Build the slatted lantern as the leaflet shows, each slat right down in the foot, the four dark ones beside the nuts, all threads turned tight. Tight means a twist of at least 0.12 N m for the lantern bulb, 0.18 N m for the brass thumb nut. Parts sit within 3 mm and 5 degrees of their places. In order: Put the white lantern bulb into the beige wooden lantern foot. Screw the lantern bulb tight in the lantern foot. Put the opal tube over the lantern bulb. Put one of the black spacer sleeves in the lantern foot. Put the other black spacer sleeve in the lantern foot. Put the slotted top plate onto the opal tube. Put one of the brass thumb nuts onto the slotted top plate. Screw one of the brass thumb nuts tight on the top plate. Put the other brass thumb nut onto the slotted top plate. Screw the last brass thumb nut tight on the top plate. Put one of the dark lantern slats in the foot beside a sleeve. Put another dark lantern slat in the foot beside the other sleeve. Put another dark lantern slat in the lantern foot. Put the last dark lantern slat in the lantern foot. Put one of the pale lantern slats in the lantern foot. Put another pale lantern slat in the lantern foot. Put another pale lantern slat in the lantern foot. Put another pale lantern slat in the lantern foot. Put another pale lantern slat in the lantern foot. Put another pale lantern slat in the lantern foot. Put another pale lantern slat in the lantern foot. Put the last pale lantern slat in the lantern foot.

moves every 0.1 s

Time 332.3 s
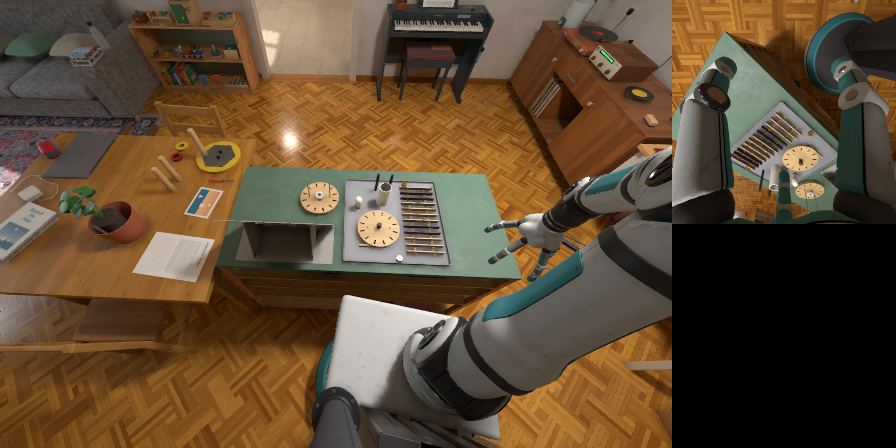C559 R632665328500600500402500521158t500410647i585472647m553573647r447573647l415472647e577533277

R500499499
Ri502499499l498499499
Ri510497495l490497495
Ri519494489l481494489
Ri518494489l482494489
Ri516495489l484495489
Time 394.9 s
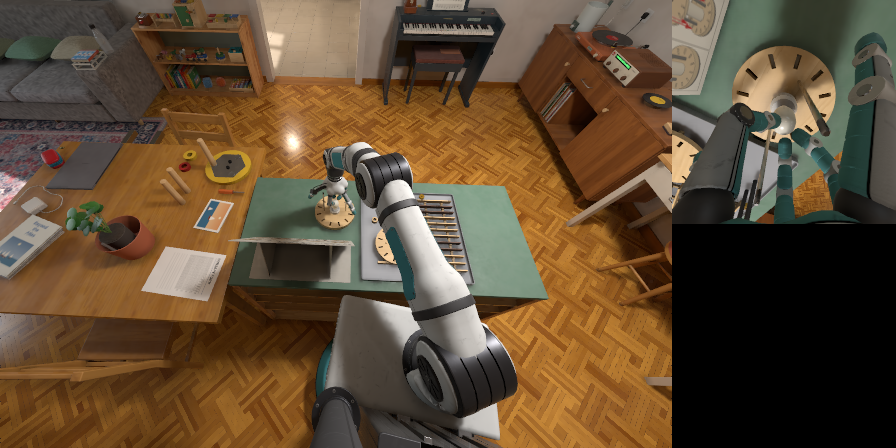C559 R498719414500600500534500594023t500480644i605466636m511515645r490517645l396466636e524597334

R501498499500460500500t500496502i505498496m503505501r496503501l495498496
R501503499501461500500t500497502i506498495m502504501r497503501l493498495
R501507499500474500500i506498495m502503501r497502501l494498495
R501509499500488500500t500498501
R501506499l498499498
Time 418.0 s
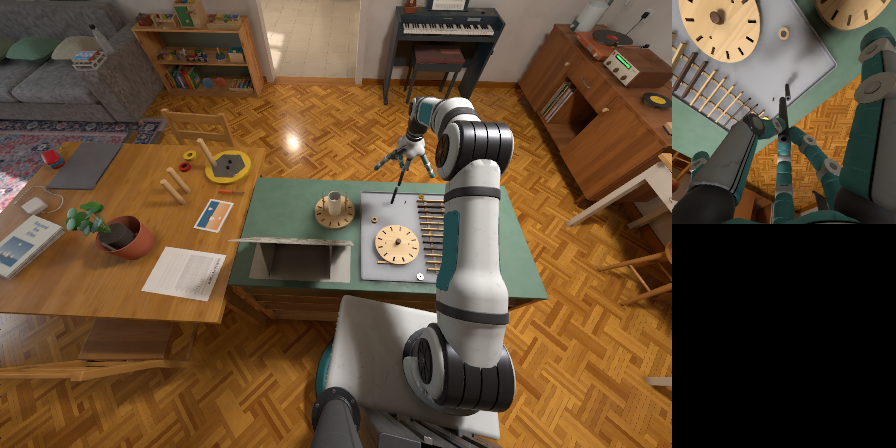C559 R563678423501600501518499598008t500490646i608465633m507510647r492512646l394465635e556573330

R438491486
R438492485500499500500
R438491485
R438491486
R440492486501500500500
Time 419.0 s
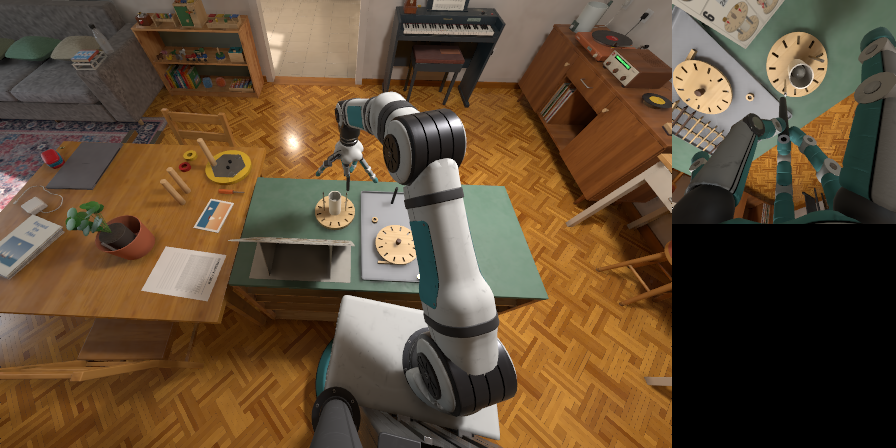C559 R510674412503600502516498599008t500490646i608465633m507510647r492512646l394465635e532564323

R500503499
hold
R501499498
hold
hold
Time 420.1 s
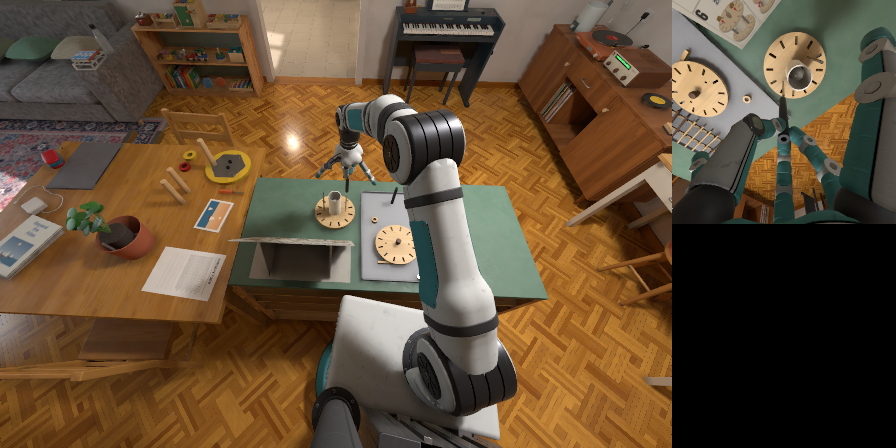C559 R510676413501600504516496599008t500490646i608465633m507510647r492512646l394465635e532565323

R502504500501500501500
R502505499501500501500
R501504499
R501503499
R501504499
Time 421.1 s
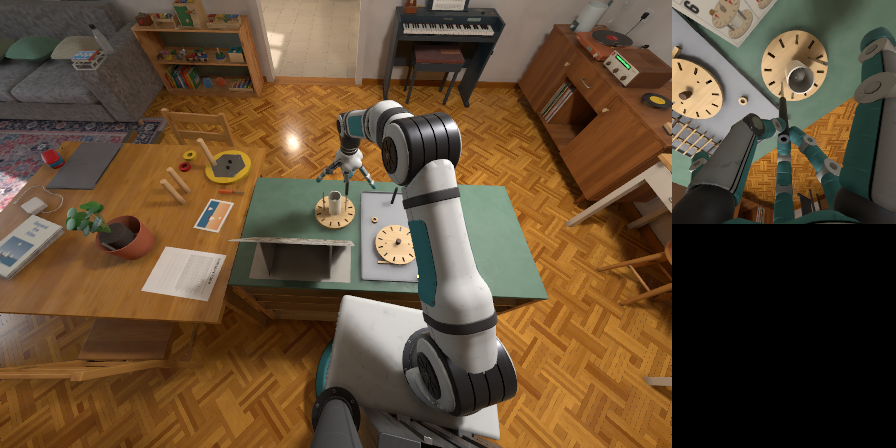C559 R510682413500600504512496599008t500490646i608465633m507510647r492512646l394465635e532567325

R501502499
R501501498500505501500
R500502499500515501500
R500501499500518500500
R500501499
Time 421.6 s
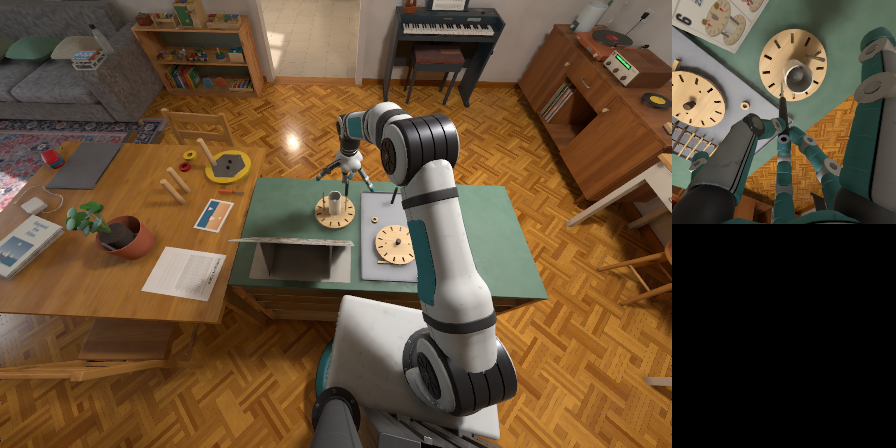C559 R510684413500600504526496596008t500490646i608465633m507510647r492512646l394465635e532568325

R501502499501496500500
R501502498501489500500
R502500498500493500500
R501499499
hold
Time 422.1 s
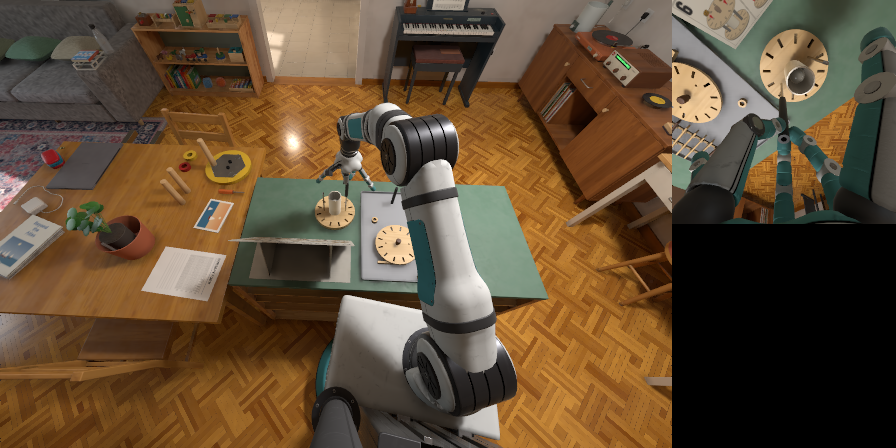C559 R510685413500600505517495598008t500490646i608465633m507510647r492512646l394465635e532568325

hold
R501508498
R501518498
R501528498
R501533499
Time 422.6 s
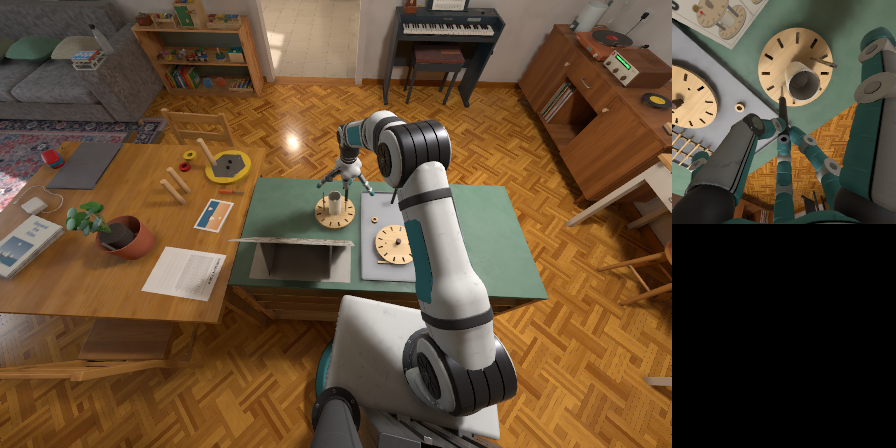C559 R510694413500600504517496598008t500490646i608465633m507510647r492512646l394465635e531572328

R501536498
R501535499
R501530499
R501523498
R501515498
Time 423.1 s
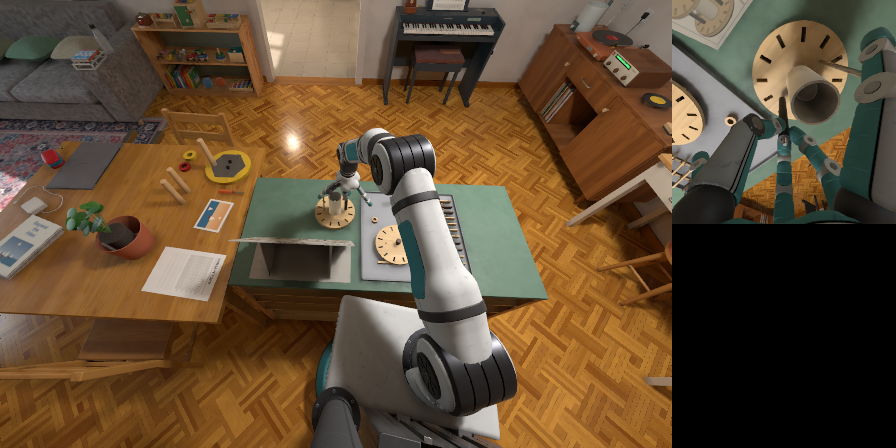C559 R510711413500600504517496598008t500490646i608465633m507509647r492512646l394465635e530583332

R501510498
R501507498
R501504498
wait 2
Rt500513492i503499497m492489492r507490494l497499498
Rt500505498i501500499m497496498r502497498l499500499
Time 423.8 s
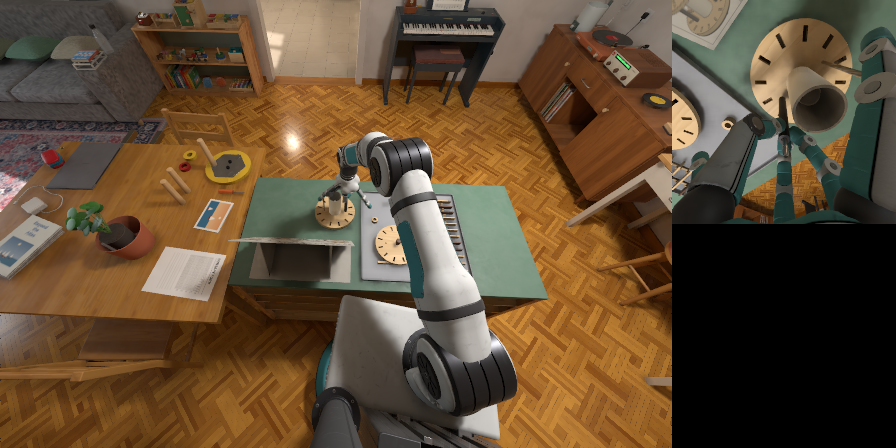C559 R510713413500600505517495598008t500490646i608465633m507510647r492512646l393465635e530586333

R501498499t500499500i499500500m500501500r499500500l501500500
R501497499
R501492499t500499499i499500501m500500499r500500499
R501485499t500499499m500500499r500501499
R501476499t500497499m501502499r498502499l496499497
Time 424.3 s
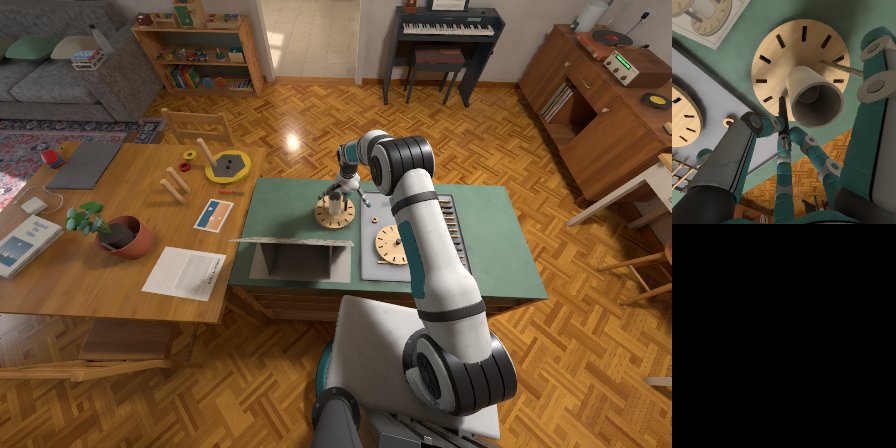C559 R510710413500600505517495598013t500488646i608465633m509511647r491513646l399466639e530583332

R503470499t500492500i501500499m504506499r496506500l493498495
R510465501t500489501i503499498m507510499r494508500l493498494
R520465503499500500500t500488501m507510500r493509501l493498494
R535473508t500488501m507510501r493509501l494498494
R549483512499500500500t500491501i502500499l495499496
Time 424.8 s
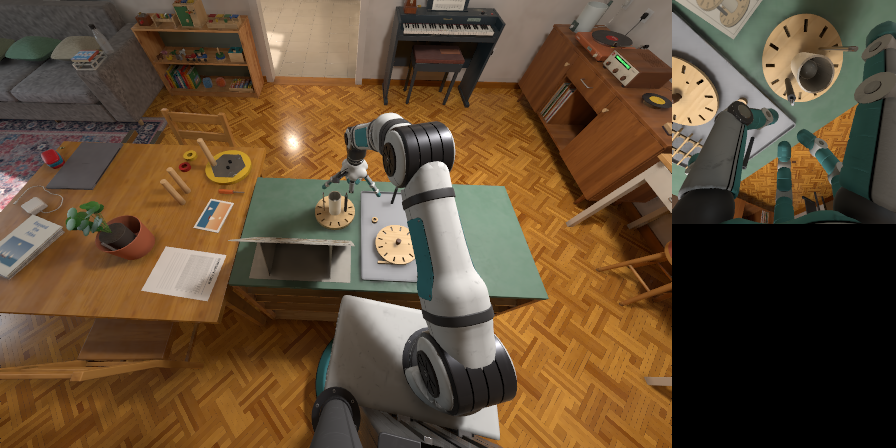C559 R519694415500600504517496599038t500474646i611464630m516522646r484523647l391464632e535574330

R560492514498499500500t500494500
R564497514i501500499r499501500
R565499515499500500500
R564500515499500499500
R560506513
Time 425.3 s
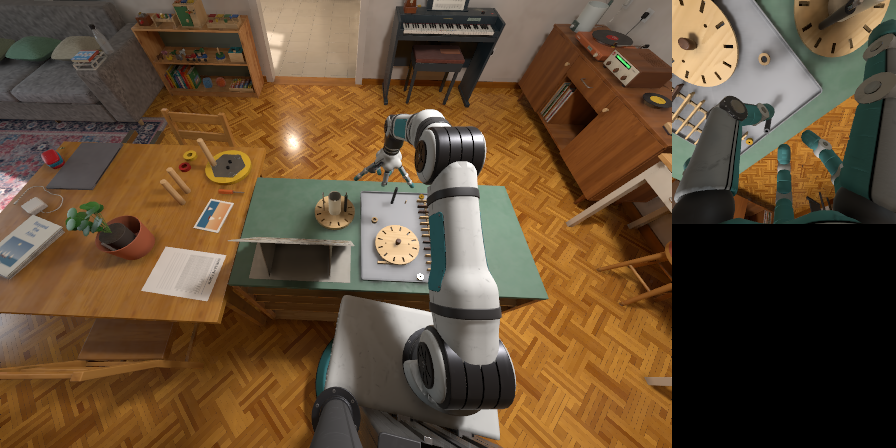C559 R552693423500600501516499599048t500468646i612464630m519525647r481526647l388464630e551580333

R554514511499500500500l500500499
R540523508
R526528505
R512523502l496499496
R504515500l496499496
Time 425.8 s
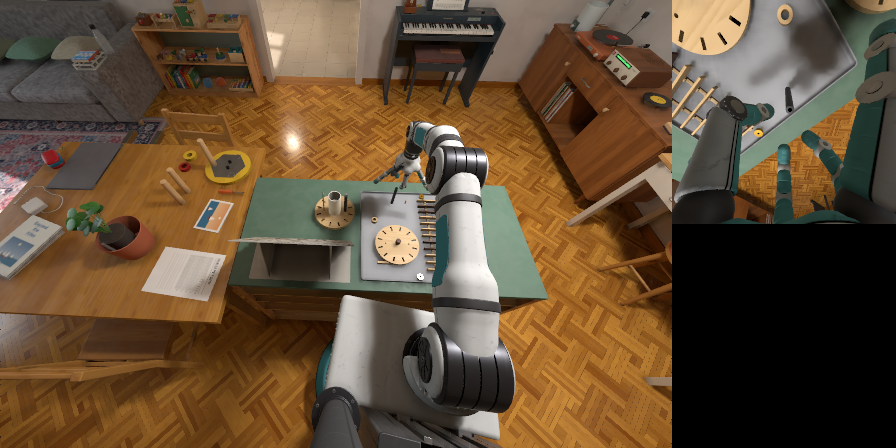C559 R570704427499600500516500599048t500468646i613464629m519525647r481526647l391465633e560594337

R501506499
hold
hold
hold
R499504499t500501500m499498500r501498500l497499497
R497509499t500505500m497495500r503495500
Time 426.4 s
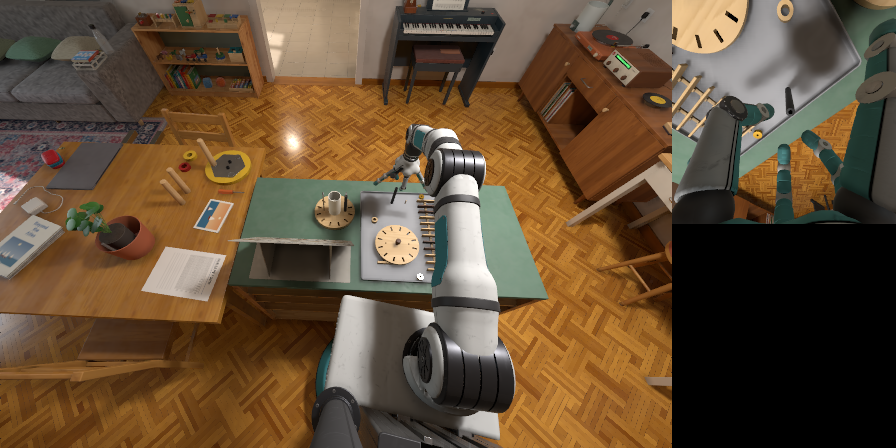C559 R570707428500600500516500599048t500468646i613464629m518525647r481526647l390465632e560596338

R495513499
R495515500500499500500t500505500m496495500r504495500
R496515499t500505500m496495499r504495499
R498513499t500505500r504495499
R499510499t500505500m497496500r503495500
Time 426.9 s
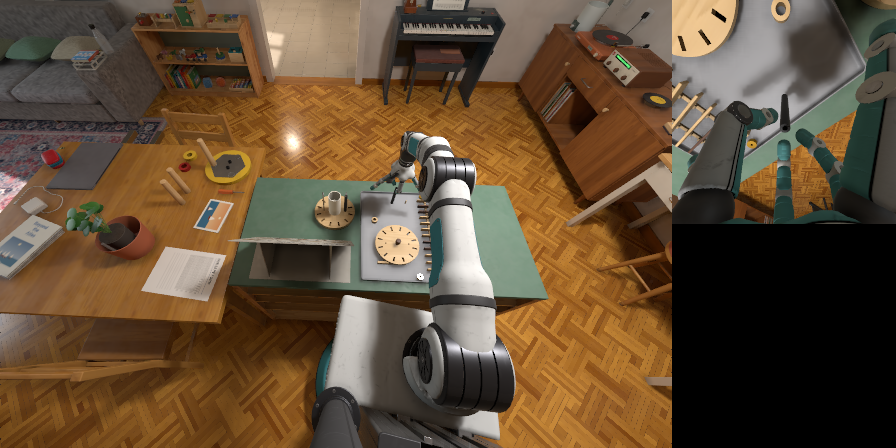C559 R568715428500600500515500599031t500476647i613464629m513518646r486519646l390465632e559603339

R500508499t500505500m497496500r503496500
R501505499t500505500r503496500
R501503498t500505500m497496500r503496500
R501501498t500505500m497496500r503496500
Rt500505500m497496500r503496500
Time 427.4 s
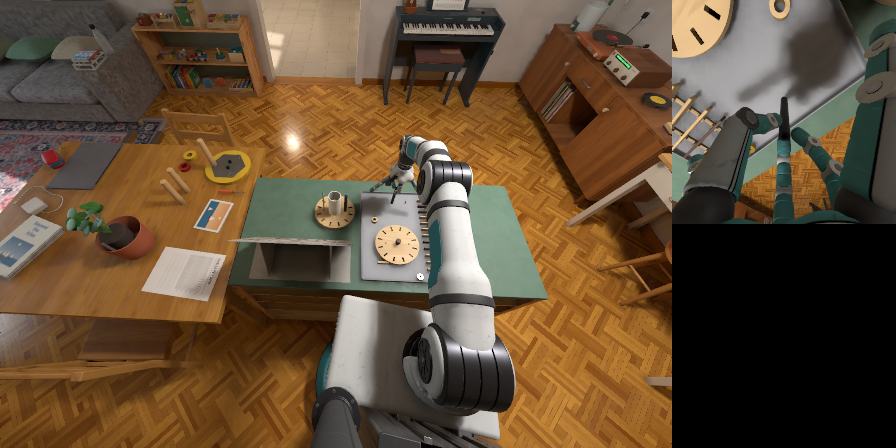C559 R568718428500600500515500599017t500483647i613464629m510513647r490513647l390465632e559605339

Rt500505500m497496500r503496500
Rt500505500m497496500r503495500
Rt500501499m499499499r501499499
Rt500507495i498500502m495494495r504494495l498499498
Rt500514490i495501505m492489491r508489491l501500501
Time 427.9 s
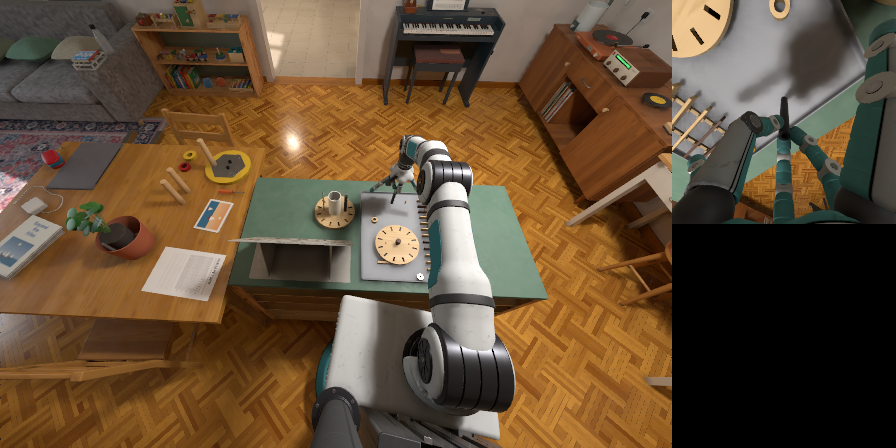C559 R568718428500600500515500599010t500486647i612464629m508510647r492510647l390465632e559605339

Rt500519488i494502505m490486489r511486489l504501503
Ri494502505m490487490l506502505
Ri494502505l507502505
Ri494502505r509486490l506502505
Ri494502504l506502504
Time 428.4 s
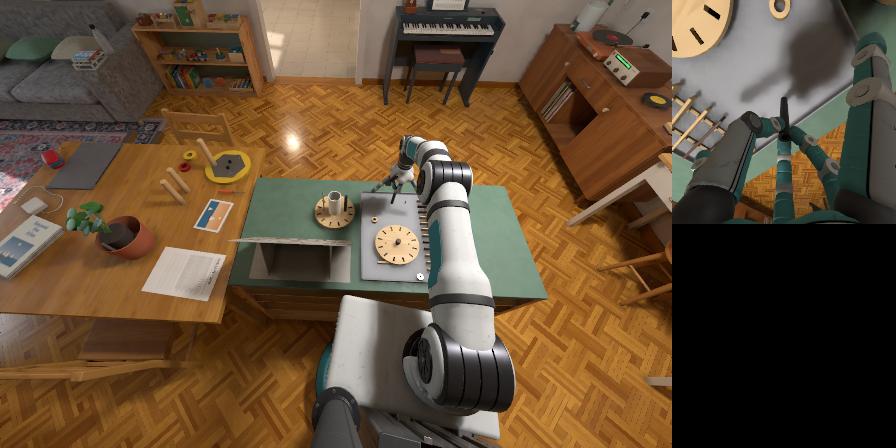C559 R568718428500600500515500599008t500488645i604466637m508509646r493510646l398467638e559605339

Ri494502504l506502504
Ri496501503m489488490l503501502
Ri494502503r510487490l503501502
Ri496501503l503501502
Ri504499497l496499497
